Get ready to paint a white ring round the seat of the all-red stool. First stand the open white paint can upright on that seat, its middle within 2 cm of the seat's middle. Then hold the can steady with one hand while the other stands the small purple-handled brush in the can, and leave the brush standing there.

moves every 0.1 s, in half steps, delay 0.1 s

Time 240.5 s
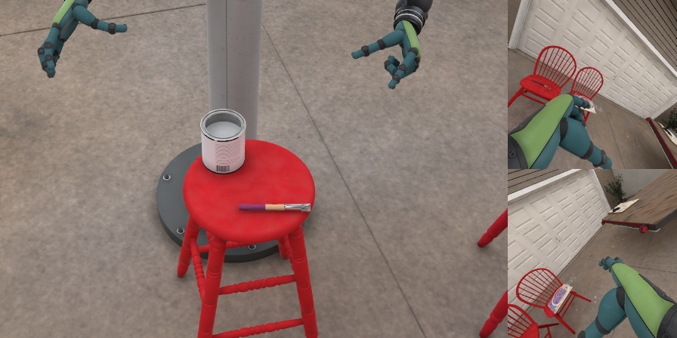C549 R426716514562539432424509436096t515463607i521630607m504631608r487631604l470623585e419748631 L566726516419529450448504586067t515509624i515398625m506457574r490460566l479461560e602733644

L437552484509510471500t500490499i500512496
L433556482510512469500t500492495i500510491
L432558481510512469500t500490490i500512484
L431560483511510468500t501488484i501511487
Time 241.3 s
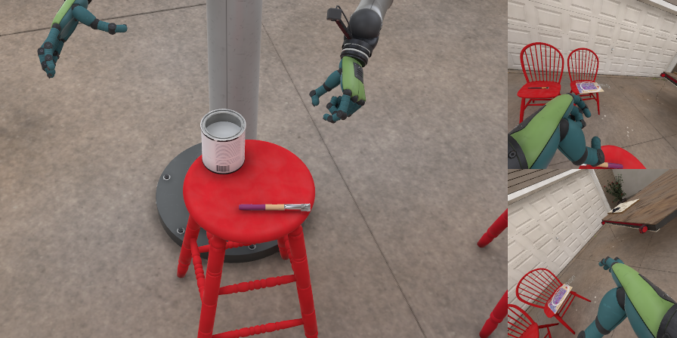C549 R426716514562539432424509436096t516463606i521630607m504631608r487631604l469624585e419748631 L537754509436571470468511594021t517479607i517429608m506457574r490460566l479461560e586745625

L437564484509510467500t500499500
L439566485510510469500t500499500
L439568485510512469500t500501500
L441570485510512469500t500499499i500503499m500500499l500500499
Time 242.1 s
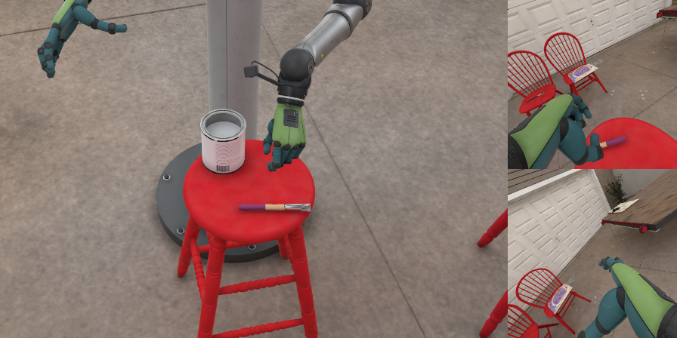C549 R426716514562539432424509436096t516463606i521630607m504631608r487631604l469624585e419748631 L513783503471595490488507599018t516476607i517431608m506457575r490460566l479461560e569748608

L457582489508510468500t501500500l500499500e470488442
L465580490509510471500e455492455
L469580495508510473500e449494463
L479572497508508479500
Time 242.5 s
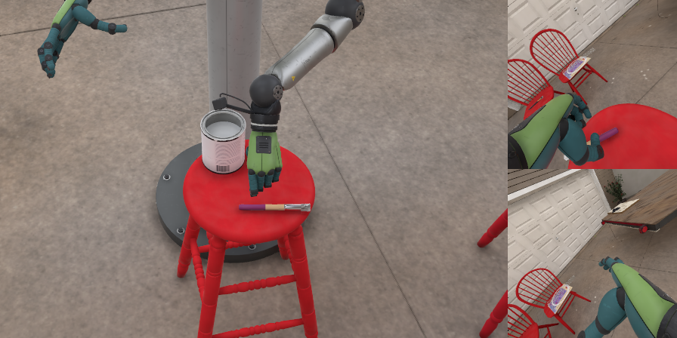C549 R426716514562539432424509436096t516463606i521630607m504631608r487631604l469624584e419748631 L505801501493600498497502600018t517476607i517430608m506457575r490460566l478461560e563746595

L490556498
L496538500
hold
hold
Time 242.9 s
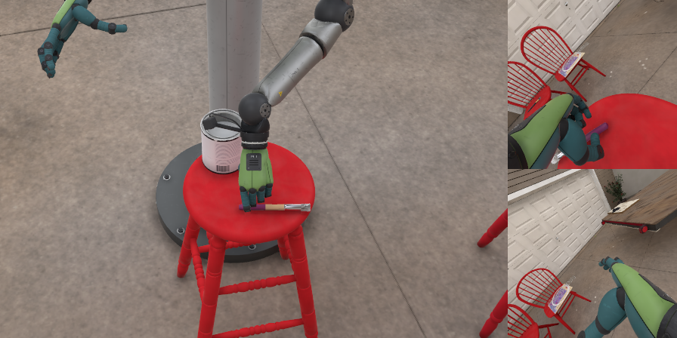C549 R426716514562539432424509436096t516463606i521630607m504631608r487631604l469624584e419748631 L503812501500600501500499600018t517476607i517430608m506457575r490460566l478461560e556745591

hold
R502502501 L500502500t500499500
R508512506500496500500 L498516499t500498499i500502499m500500499
R514524513499492502500 L496530498t500496499i500504499m500500498r500499498l501500498
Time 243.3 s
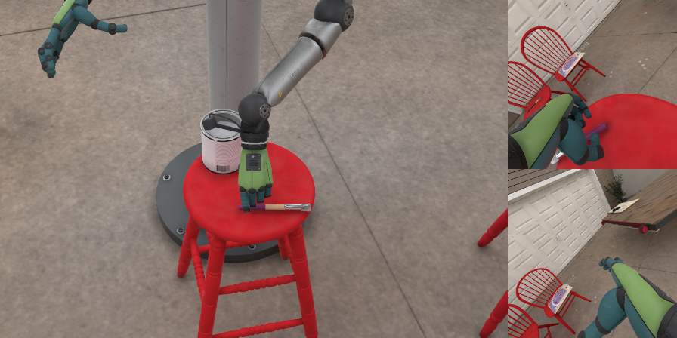C549 R426717514563538432424509435096t516463606i521630607m504631608r487631604l469624584e419748632 L503814501500600501499499600017t517475606i517431607m506457574r490460566l478461560e555745591

R519534520499488502500 L496534500t500499500i500501500m500499500r500499500l501500500
R525542523499484502500 L497532501t500497499i500503499m500500499r500500499l500500499
R529550527498482504500 L497528501t500501501i500499501m500500501r500500501l500500501
R533556529498480504500 L498520499t500500501i500502501
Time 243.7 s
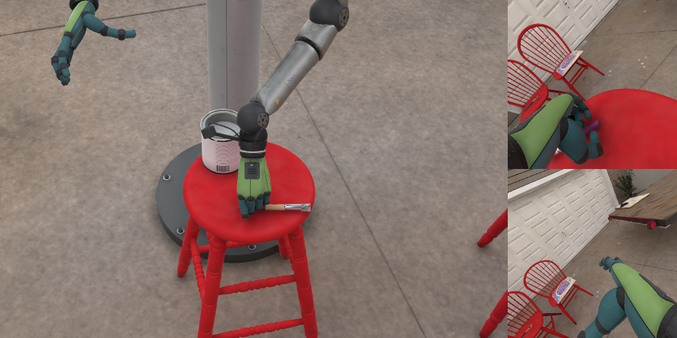C549 R432726520569539439432507427096t516463606i521630607m504631608r487631604l469624584e417745643 L502821501500600501500499600013t517472606i517433607m506457573r490460565l479461559e552745590

R535558530500480504500 L500510500t500497501i500504501
R535560530500478504500 L502504501t500496500
R535558530498478504500 Lt500496500i500505501
R535560530498478504500 Lt500497500i500505501
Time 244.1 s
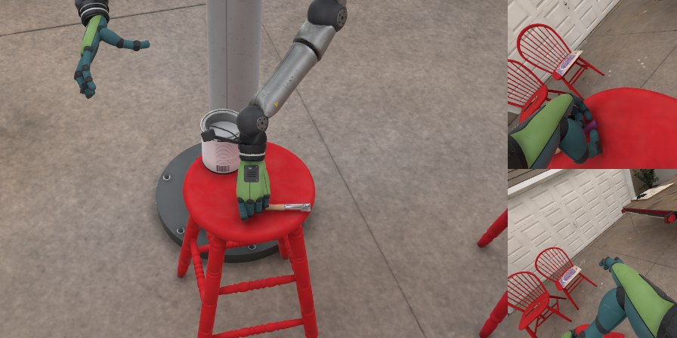C549 R440739526577542451445504417096t516463606i521630607m504631608r487631604l469624584e410739653 L502821500500600500500500600008t517470607i518437608m506457574r490459566l479461559e552745590

R537560529499480502500 Li500505500
R538562527501478503500 Lt500498500i500505500
R536558526500478504500 L503502504t500497500i500505500
R536560526498478504500 Li500505500
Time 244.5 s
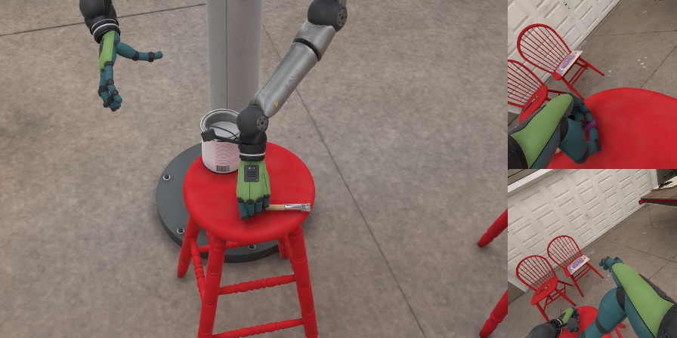C549 R448751532582543462457503410096t516463606i521630607m504631608r487631604l469624584e402734656 L502821500500600500499500600003t517467607i518442608m506457574r490459566l479461559e552745590

R539560525498480504500 L501502503t500500499i500501499
R540562523500480504500 L502500501t501497497i501503497m500500498r500500499l500500499
R541560521500478504500 L502494501t501494496i501505496m500500497r500500497l500500497
R539560520498478504500 L500484500m500500497l501500497
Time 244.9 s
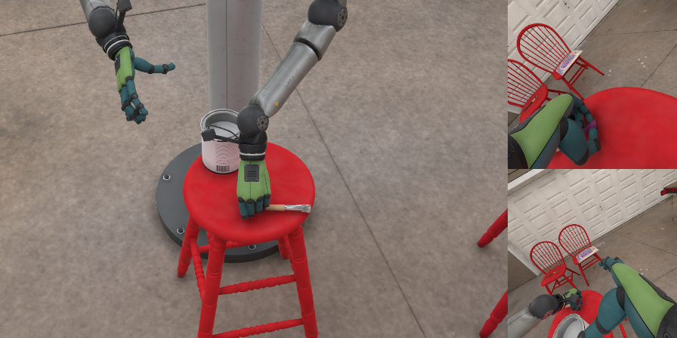C549 R456764538586545475472501404096t516463606i521630607m504631608r487631604l469624584e391729651 L502821500500600500499500600001t517466606i519444607m506457573r490460565l479461559e552745590

R537562520499484502500 L498472499t501494498i501506498m500500497r500500497
R540564519501492503500 L500464500m500500497r500500497l501499498
R543562516 L502454501497500505500m500500497l500500498
R542560513500498500500 L503448504499498513500t501493497i501506498m500500497r500500497l500500498
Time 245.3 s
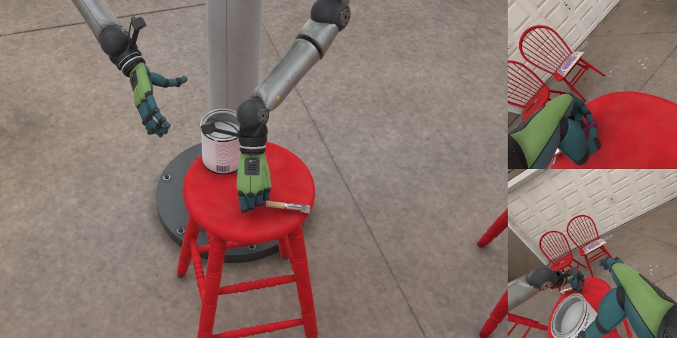C549 R466780543587547483481500402096t516463606i521630607m504631608r487631604l469624584e384728639 L502813501498600499499501600000t518466606i519444607m506457568r490460561l479460555e555746592

R538554509 L505442504499498517500e538502513
R533548505 L504438506497498521500i501506497m500500497r500499497l500499498
R529538500 L507442510498498519500
R521530497 L505450509499498517500
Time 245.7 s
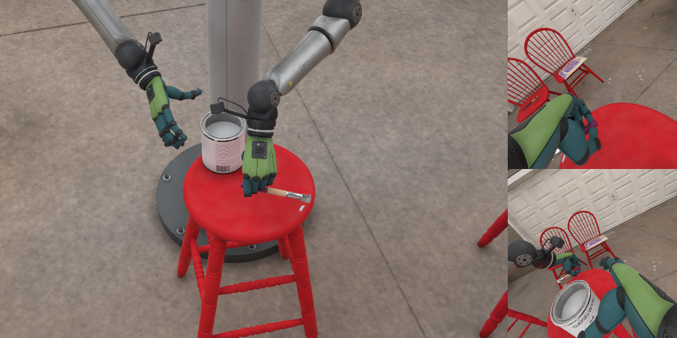C549 R474790544587546484482500402096t516463606i521630607m504631608r487631604l469624584e387732633 L503800502484599498497502600000t518466606i519445607m506456565r491459558l479459553e563747596

R512516499 L503472504m500499498r499499498l500499498
L501492503
L500500500502500501500
L500500500
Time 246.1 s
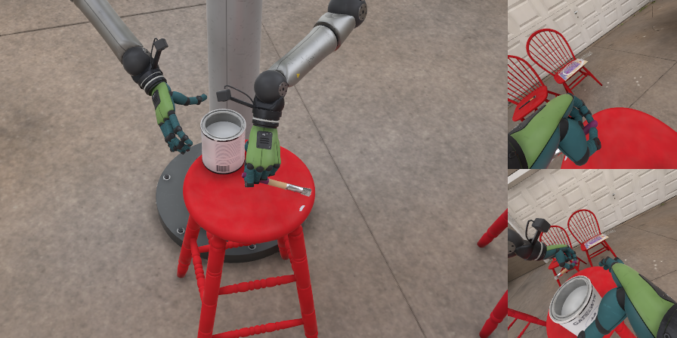C549 R475792544587547484482500402096t516463606i521630607m504631608r487631604l469624584e389734632 L503797503480598497497502600001t518466606i519445607m506456563r490458556l478458551e565747597

hold
R503504499501500498500t500503503i500497503m500497503r500497503l501497503 L500498500499500502500
R512516497499500488500t500503502i500499501m500499501r500495505e483496446 L502488501498498508500e519496498
R520530494495500478500t499500500i500499501m500499501r500498502e484496411 L503476499498498514500e529496500
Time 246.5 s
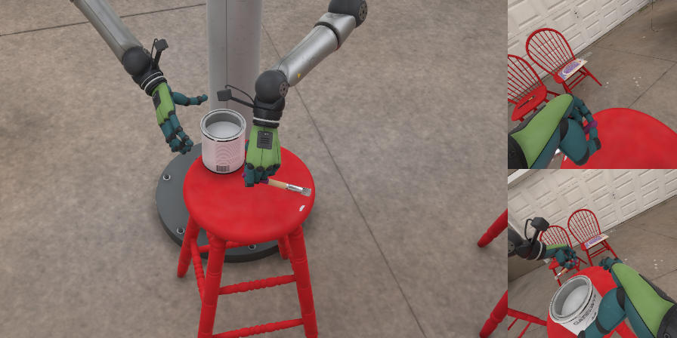C549 R477793544589543484482500402096t516465608i521628609m504629610r487628607l471620589e387733627 L503795503477597497496502600001t518466606i519445607m506456563r490458556l478458551e566746597

R526536492493500472500t500503503i500498501m500498501r500498502l500501499e503506409 L504470500498498519500e527498508
R535534492495500469500t500508505i500494504m500496502r500495504l500499501 L504466502498496523500
R535524492496500476500t500502502i500497503m500496503r500496503l501498502 L505464503499496526500
R532514493498500486500t500505503i500495504m500494505r500494504l501497503 L504462500497498525500
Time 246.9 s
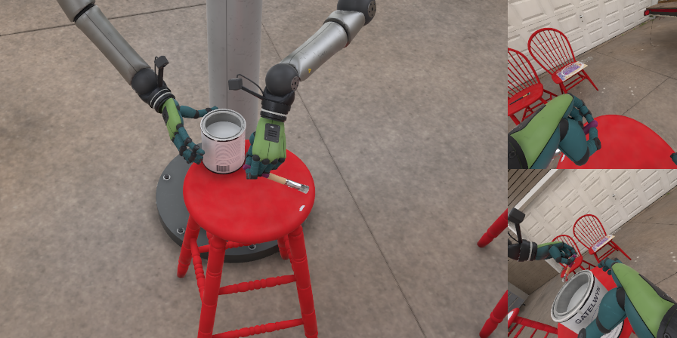C549 R484799542596523482482500402096t515470612i521624612m504626612r487624611l471618591e391736611 L504788503462592495493503600001t518466606i519445607m506456563r490458556l478458551e572746600

R521508497t500507505i500491507m500490508r500491507l501493506 L505462503498498523500
R507502499501500498500t500509506i500488508m500488508r500488508l500489509 L505464504498496523500
Rt500508505i500488508m500488508r500487508l500489508 L505464503497496525500
R500500500t500506503i500489507m500488506r500487504l500490507 L505466503497496525500
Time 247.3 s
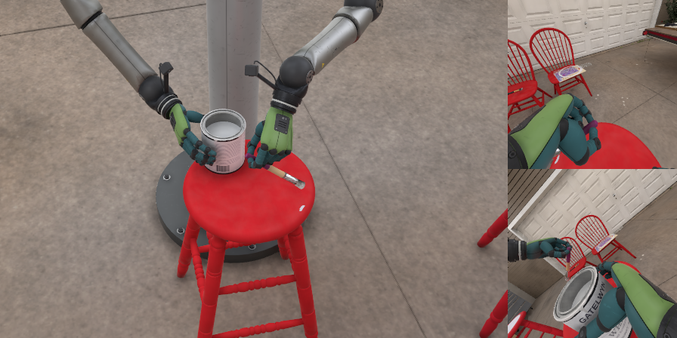C549 R486800541596520482482500402096t515478617i521614619m504614620r487613618l472609599e394738610 L504781504448585492491503600001t518466606i519445607m506456563r490458556l478458551e575746603

Rt500505503i500489505m500488504r500487502l501491506 L505466504497496525500
Rt500506504i500488503m500488502r500489500l500493504 L506464505497496525500
Rt500506503i500493501m500489500r500495500l500495503 L506464505498498523500
Rt500506502i500498501m500500499r500499500 L506466505498498523500
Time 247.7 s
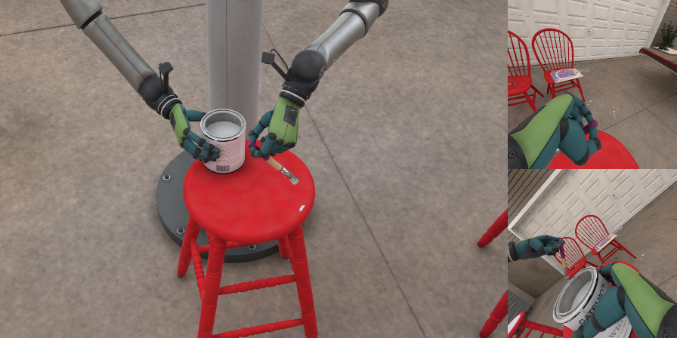C549 R486800541596521482482500402096t515483621i521601625m504600625r487599621l472598606e394738610 L505771504432573489487503599001t518466606i519445607m506456563r490458556l478458551e580745607

Rt500517503i500492502m500498500r500497501 L506466505497496525500
Rt500530504i500484503m500493501r500495501 L506466507497496525500
Rt500535503i499478503m500489501r500493501 L507466508500498524500
Rt500532503i499477503m500488501 L507468508500498524500
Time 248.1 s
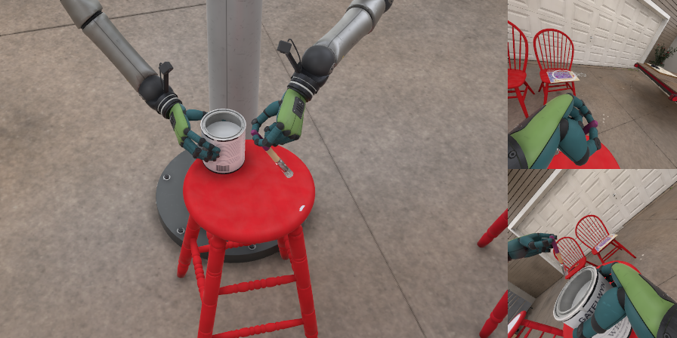C549 R486800542596521482482500402096t516488623i521602625m504602625r487600621l472596606e394738610 L506764506422560486485502599001t518466606i519445607m506456563r490458556l478458551e583745610

R502494496 L509466509497496525500
R503486495 L508466511497496525500
R508478488 L508468511497496525500
R514472480 L508468511497496525500
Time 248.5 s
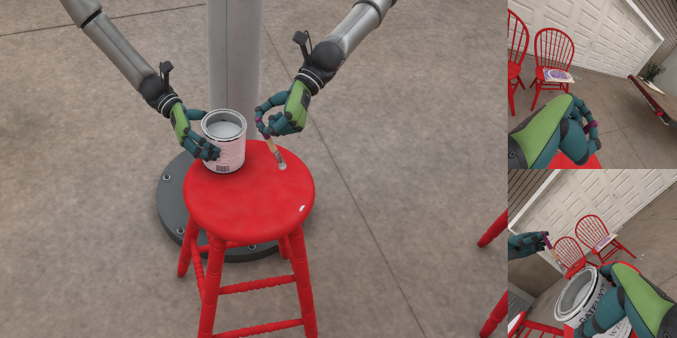C549 R487799540596521482482500402096t513488623i520602625m503602625r486601621l472596606e394738611 L507755508411542483481501598001t518466606i519445607m506456563r490458556l478458551e588744615

R522470473 L509470513498498523500
R527474462 L508468515498498523500
R533484454t504531503m501487501 L509470518497496525500
R540492448 L509472519497496525500
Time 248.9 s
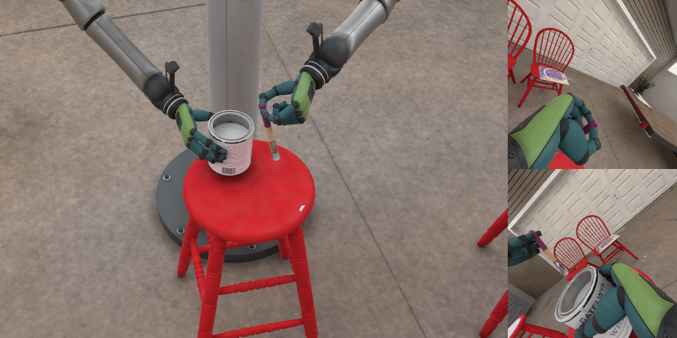C549 R492795534596521482482500402096t513488623i520602625m503602625r486601621l472596606e395739609 L509749510406528481480499598001t518466606i519445607m506456563r490458556l478458551e591742617

R541498446 L509472519497496525500
R535506453 L508472521497498525500
R529514463 L501480527499498522500
R521518474 L490488526499498517500
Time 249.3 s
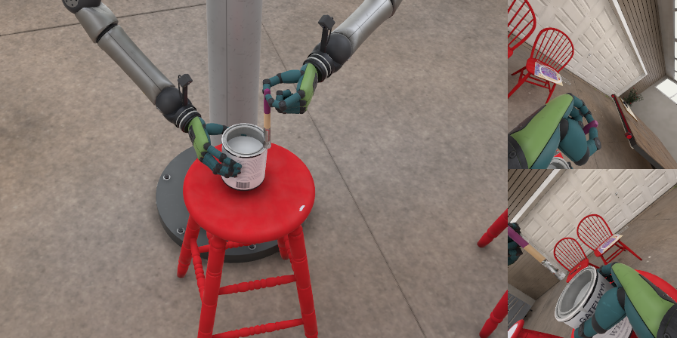C549 R501796523596521482482500402096t513488623i520602625m503602625r486601621l472596606e406742599 L510742516403508478477497597001t518466606i519445607m506456563r490458556l478458551e598739621

R510518483 L478496518499498511500
R505516489t504530503 L475506506498500504500
R504510497 L479506501
hold
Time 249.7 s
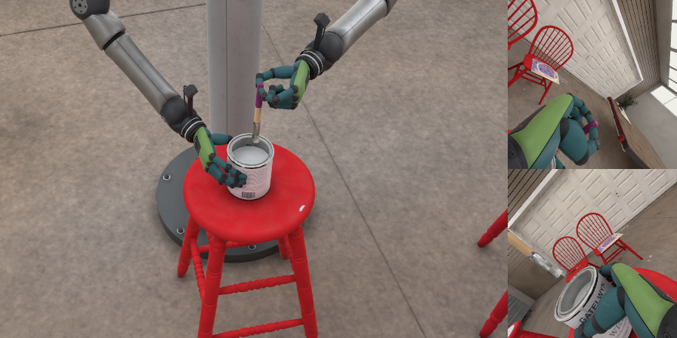C549 R502800520596520482482500402096t514488623i520602625m503602625r487601621l472596606e409743596 L506742518403503477477496597001t518466606i519445607m506456563r490458556l478458551e596740623

hold
hold
L502516501
L502532501498500499500
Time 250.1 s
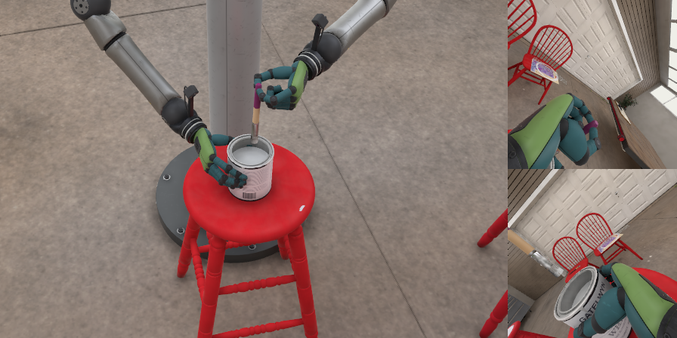C549 R502800520596520482481500402096t515488623i520602625m503602625r487601621l472596606e410743596 L506742518403503477477496597001t518466606i519445607m506456563r490458556l478458551e595740622

L504544502496500498500
L506548501496500498500
L511556501
Rt502529503i500476503r501491501 L511562501
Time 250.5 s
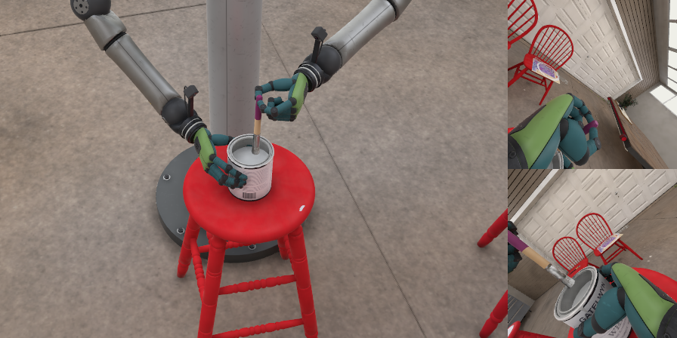C549 R502800520596520482481500402096t515488623i520602625m503602625r487601621l472596606e410743596 L507754518403504477477499597001t518466606i519445607m506456563r490458556l478458551e604734612

L511564501
L512564499
L510558498
L507556499
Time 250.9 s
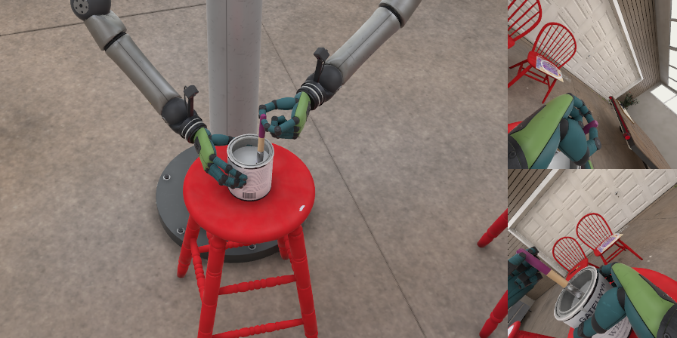C549 R502800520596521482481500402096t515488623i520602625m503602625r487600621l472596606e410743596 L509766518403504477477499597001t518466606i519445607m506456563r490458556l478458551e605732607

L505548498
L505542498
Rt501539504i501473501m501484499r501494501l500496502 L503534499
L503528499
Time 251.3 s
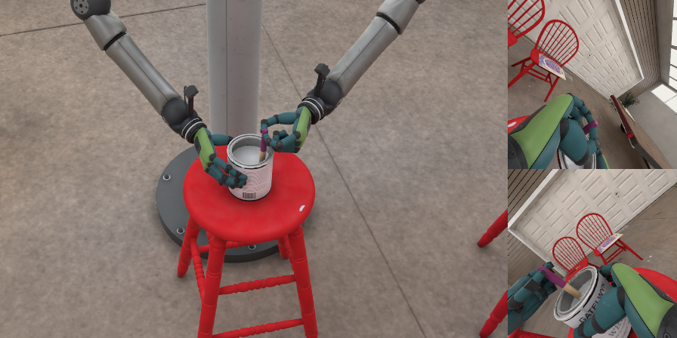C549 R502800520596520482481500402096t515488623i520602625m503602625r487600621l472596606e410743596 L510776517403504477477499597001t518466606i519445607m506456563r490458556l478458551e602733603

L503522499
L502514501
L502508501
hold
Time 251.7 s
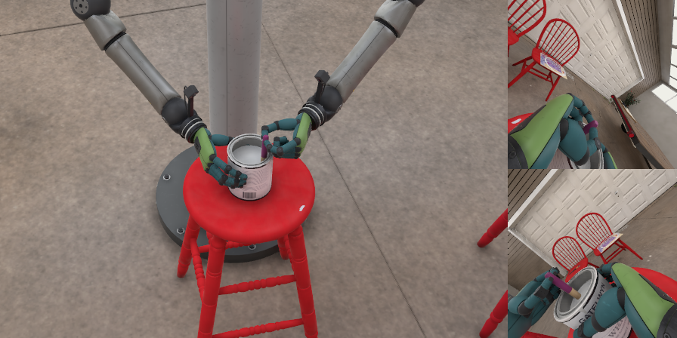C549 R502800520596521482482500402096t514487622i520601624m503601625r487600621l472593608e410743596 L511781517403504477477499597001t518466606i519445607m506456563r490458556l478458551e601734601

hold
hold
hold
hold
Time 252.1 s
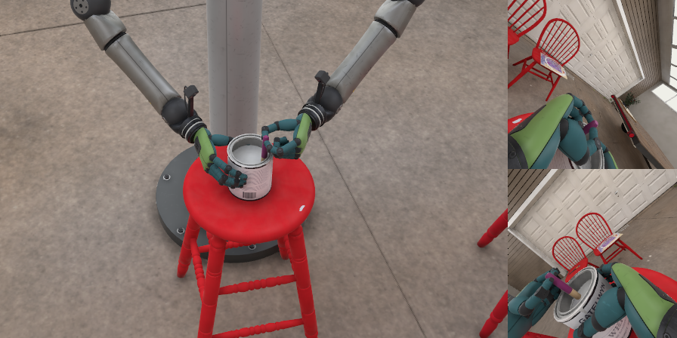C549 R502800520596521482481500402096t514487623i520601624m503601625r487600621l472593608e410743596 L511781517403504477477498597001t518466606i519445607m506456563r490458556l478458551e600734601

hold
hold
hold
hold
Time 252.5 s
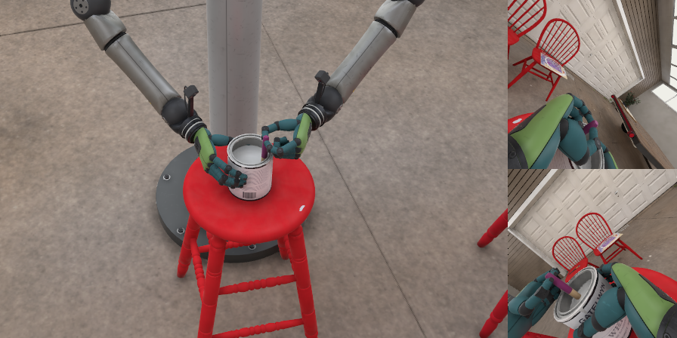C549 R502800520596521482481500402096t514487623i520601624m503601625r487600621l472593608e410743596 L511781517403504477477498597001t518466606i519445607m506456563r490458556l478458551e600734601

hold
hold
L500500500499500497500t500494497i501505498r500499500
Rt501534505i500477502m501486500r501495501 Lt500498499i500502499
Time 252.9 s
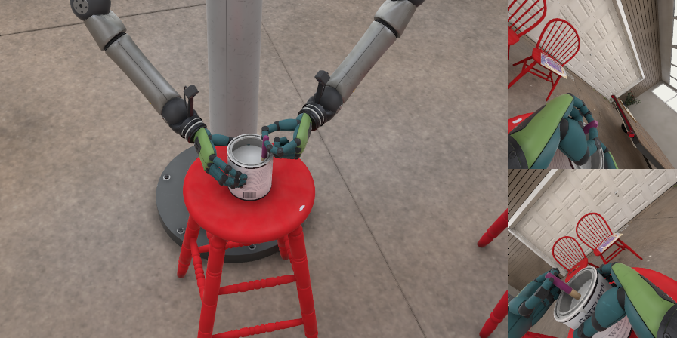C549 R502800520596521482481500402096t514487623i520601624m503601625r487600621l472593608e410743596 L511781517403505477477499597001t518466606i519445607m506456563r490458556l478458551e601734601

Rt501529505i500480502m501488500r501496501 L499500502501500498500t500501500i500499500r500501500
Rt501525505i500482502m501489500r501497501 L499500502501500498500r500501500
Rt501523505i500483502m501490500 L500500500501500498500t500502500i500499500
Rt501521505i500484502r500498500 L500500500502500496500t500501500
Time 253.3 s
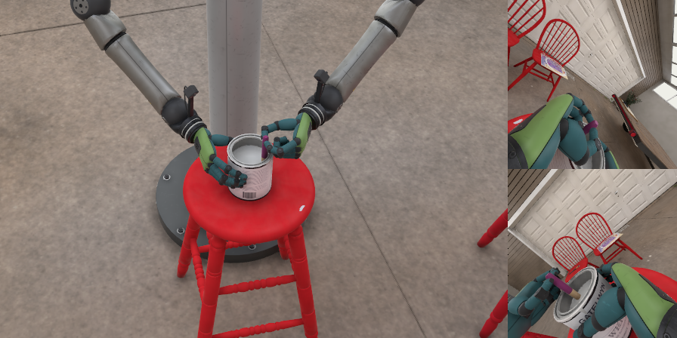C549 R502800520596521482481500402096t514486622i520601624m504601625r487600622l472593608e410743596 L511781517403506477477499597003t517467607i519443608m506456563r490459556l478458551e601734602

Rt501520505i500485502 L506496501t500503500i499497500
Rt501520505i500486502m500491501 L515492505t500508500i499490500m500501504r500501502l500501503
Rt501519505 L523486507499500497500t499512501i498485500m500500506r500501506
R500502500t501518505i501487502m501492500l501500500 L532480508500502496500t497513501i498484500m500500506r500501505l501502506
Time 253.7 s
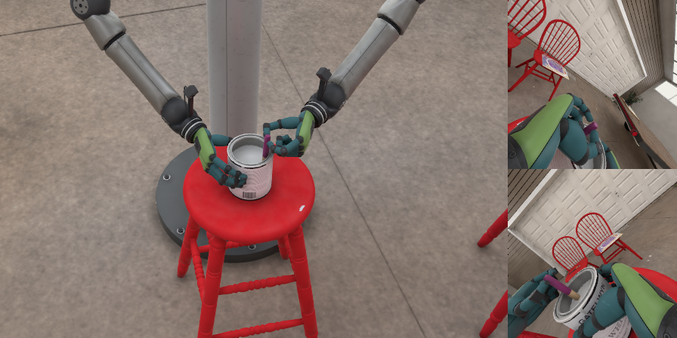C549 R502800520596521482482501402096t514485622i520601624m503601625r487600621l472593608e410743596 L513780518403508477477499597013t517474607i518436608m506456565r490459557l478459552e602733603

Rt500508503i501498500m501501498r501506498l500506497 L540472508500504491500m500500506
Rt502492496i501516492m501518491r500521490l498521487 L547464509502506486500t499503500m500501505r500499504l500500503
R500500500t505481487i500527484m500528485r500526487l498528480 L552454511502508481500t500500499l500500502
Rt502479484m500523487 L557446511503508479500t501500499m500500502r500500502l500500502
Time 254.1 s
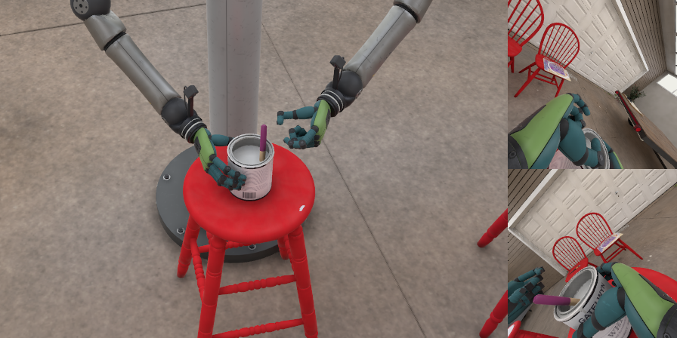C549 R502800520596520482482500402096t517476618i521616617m504618617r487619613l471611598e410743596 L523772520404518481481500598029t515483607i516423608m506457573r490459564l478460558e615723607

Rt498488490i500513491m500512492r500510493 L558440512503508479500r500500502
Rt497497495i500505496r500506495l499504495 L556438513503510479500
Rl499504495 L550442510503510479500r500500501
R497500501m500501499 L544450510502508481500
